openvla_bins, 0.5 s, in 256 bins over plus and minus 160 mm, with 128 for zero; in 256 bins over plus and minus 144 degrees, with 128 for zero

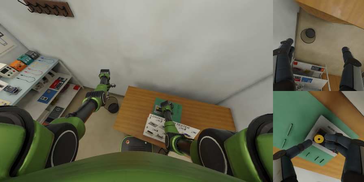R 333 224 1043, 0 52 86, -93 30 -19, 29, tips 0 -24 129, 12 23 131, -12 23 130. L -287 13 994, 0 52 85, -3 85 -52, 126, tips 0 75 145, 12 -74 147, -12 -74 147. Base. Camera 1062, 0 -52 -86

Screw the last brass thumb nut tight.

128 128 129 128 127 127 58 128 128 128 128 128 128 128 128 128 128 128 128 128 128 128 255 128 128 128 128 128 128 128 128 128 128 128 128
